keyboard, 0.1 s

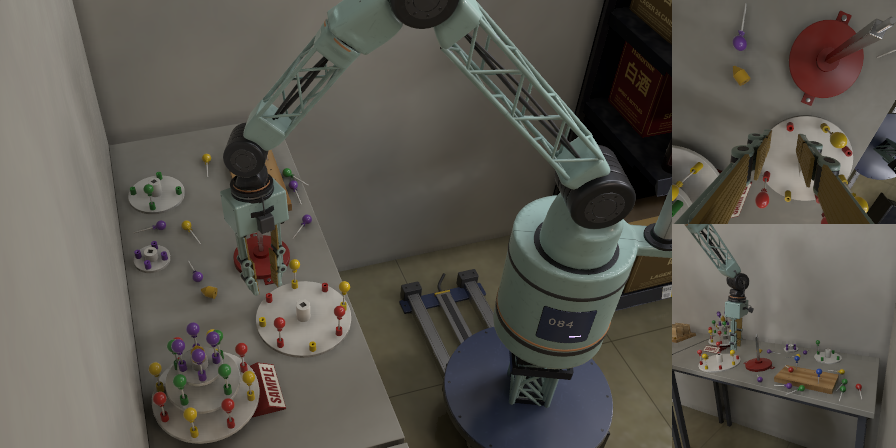R -156 1304 1181, 5 99 -13, 87 2 50, 45. Base. Camera 1397, 0 69 72, 100 0 0

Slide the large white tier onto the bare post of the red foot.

> d18 r1 s9 i2 j1
